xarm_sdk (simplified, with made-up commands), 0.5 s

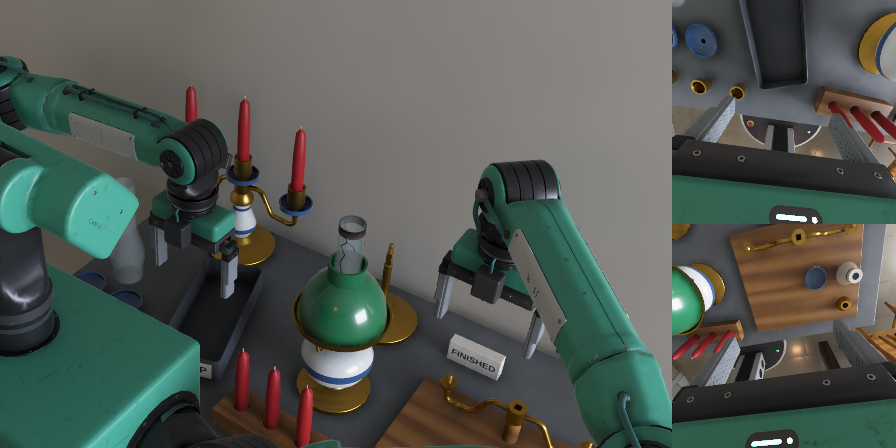R 466 -361 296, 0 0 -100, 0 -100 0, 110. L 419 62 200, 0 0 -100, 0 -100 0, 110. Camera -403 -587 1105, 70 36 -61, 52 -85 8
right.set_servo_cartesian([465.6, -361.2, 295.8, -179.9, 0.1, 0.0])
right.set_gripper_position(850)
left.set_servo_cartesian([419.4, 62.3, 199.6, -179.9, 0.1, 0.0])
left.set_gripper_position(850)

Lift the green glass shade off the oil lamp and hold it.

right.set_servo_cartesian([492.2, -255.7, 355.8, -180.0, 0.1, 0.0])
left.set_servo_cartesian([419.6, 63.3, 199.3, -180.0, 0.1, 0.0])
